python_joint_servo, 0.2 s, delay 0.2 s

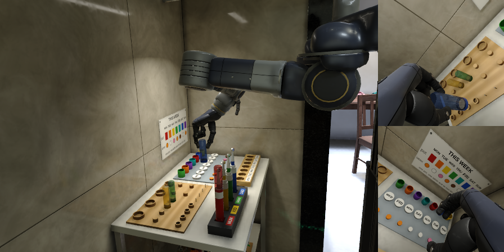R joints 95 87 -82 106 81 -62 13, 441 -420 304, 0 0 -100, 100 -1 0, 50, tips 15 15 124, 23 79 125, 7 79 125, -10 40 66, -21 39 60. L joints -7 96 -104 87 61 -91 91, 465 -65 247, 0 24 -97, -100 1 0, 10, tips 15 -30 124, 16 -67 125, 6 -44 63, -10 -42 56, -22 -41 51. Torso joints 688. Base. Camera 154 843 545, 36 -90 -23, -93 -36 -6
right.servo_j([1.650, 1.512, -1.433, 1.843, 1.416, -1.086, 0.225])
right.gripper.move(0.050)
right.move_thumb(0.015, 0.015, 0.124)
right.move_index(0.023, 0.079, 0.125)
right.move_middle(0.007, 0.079, 0.125)
right.move_ring(-0.010, 0.040, 0.066)
right.move_little(-0.021, 0.039, 0.060)
left.servo_j([-0.124, 1.682, -1.820, 1.511, 1.058, -1.590, 1.592])
left.gripper.move(0.010)
left.move_thumb(0.015, -0.030, 0.124)
left.move_index(0.016, -0.067, 0.125)
left.move_middle(0.006, -0.044, 0.063)
left.move_ring(-0.010, -0.042, 0.056)
left.move_little(-0.022, -0.041, 0.051)
torso.move(0.688)
base.move(0.000, 0.000, 0.000)

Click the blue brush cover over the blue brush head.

right.servo_j([1.649, 1.512, -1.434, 1.843, 1.415, -1.085, 0.226])
right.move_thumb(0.015, 0.014, 0.124)
right.move_ring(-0.010, 0.040, 0.065)
right.move_little(-0.022, 0.040, 0.059)
left.servo_j([-0.354, 1.749, -1.724, 1.466, 1.173, -1.786, 1.678])
left.gripper.move(0.000)
left.move_thumb(0.017, -0.048, 0.118)
left.move_index(0.018, -0.048, 0.119)
left.move_middle(0.006, -0.045, 0.063)
left.move_little(-0.021, -0.041, 0.052)
